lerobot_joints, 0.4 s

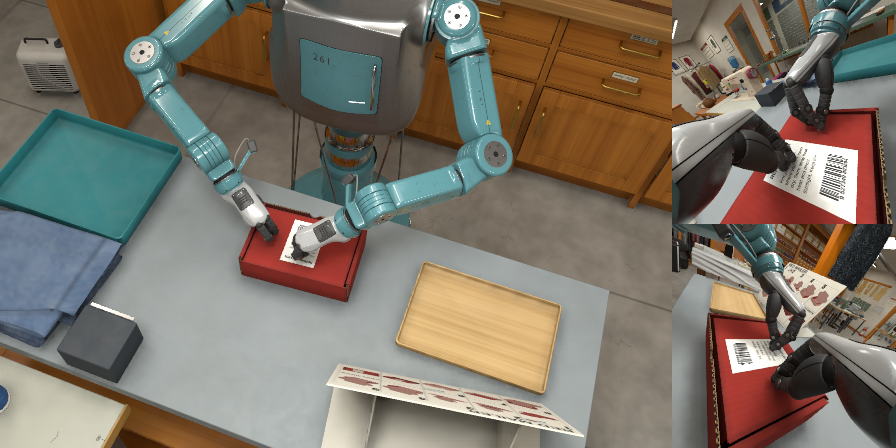R joints 75 35 -81 92 80 -38 11, 532 -29 88, -12 32 -94, 70 70 15, 0, tips 14 48 123, 23 51 125, 5 50 122. L joints 62 31 -59 88 72 -51 7, 556 52 87, -10 -32 -94, -75 64 -14, 0, tips 12 -56 119, 20 -47 123, 4 -42 119. Torso joints 282. Base. Camera 1305 332 1337, -55 -15 -82, -31 95 3
{"right_j1.pos": 75.3, "right_j2.pos": 34.7, "right_j3.pos": -81.4, "right_j4.pos": 91.7, "right_j5.pos": 80.5, "right_j6.pos": -38.0, "right_j7.pos": 11.4, "right_grip.pos": 0, "right_thumb_x.pos": 14.5, "right_thumb_y.pos": 47.5, "right_thumb_z.pos": 122.6, "right_index_x.pos": 22.6, "right_index_y.pos": 51.1, "right_index_z.pos": 125.4, "right_middle_x.pos": 4.9, "right_middle_y.pos": 50.1, "right_middle_z.pos": 122.1, "left_j1.pos": 61.5, "left_j2.pos": 31.2, "left_j3.pos": -58.8, "left_j4.pos": 88.3, "left_j5.pos": 71.5, "left_j6.pos": -51.2, "left_j7.pos": 6.8, "left_grip.pos": 0, "left_thumb_x.pos": 12.4, "left_thumb_y.pos": -55.9, "left_thumb_z.pos": 119.1, "left_index_x.pos": 19.9, "left_index_y.pos": -46.8, "left_index_z.pos": 123.1, "left_middle_x.pos": 4.5, "left_middle_y.pos": -42.3, "left_middle_z.pos": 119.5, "t1.pos": 282.1, "forward.pos": 0.0, "left.pos": 0.0, "turn_left.pos": 0.0}

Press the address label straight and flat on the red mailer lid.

{"right_j1.pos": 74.9, "right_j2.pos": 34.5, "right_j3.pos": -81.7, "right_j4.pos": 91.1, "right_j5.pos": 80.5, "right_j6.pos": -38.1, "right_j7.pos": 11.0, "right_grip.pos": 0, "right_thumb_x.pos": 18.8, "right_thumb_y.pos": 70.6, "right_thumb_z.pos": 111.0, "right_index_x.pos": 19.0, "right_index_y.pos": 33.2, "right_index_z.pos": 116.7, "right_middle_x.pos": 5.0, "right_middle_y.pos": 45.1, "right_middle_z.pos": 120.5, "left_j1.pos": 60.7, "left_j2.pos": 37.2, "left_j3.pos": -58.1, "left_j4.pos": 89.9, "left_j5.pos": 77.2, "left_j6.pos": -50.6, "left_j7.pos": 1.9, "left_grip.pos": 0, "left_thumb_x.pos": 18.5, "left_thumb_y.pos": -70.5, "left_thumb_z.pos": 111.4, "left_index_x.pos": 19.4, "left_index_y.pos": -35.8, "left_index_z.pos": 116.8, "left_middle_x.pos": 4.8, "left_middle_y.pos": -41.4, "left_middle_z.pos": 120.4, "t1.pos": 281.0, "forward.pos": -0.1, "left.pos": 0.0, "turn_left.pos": 0.0}
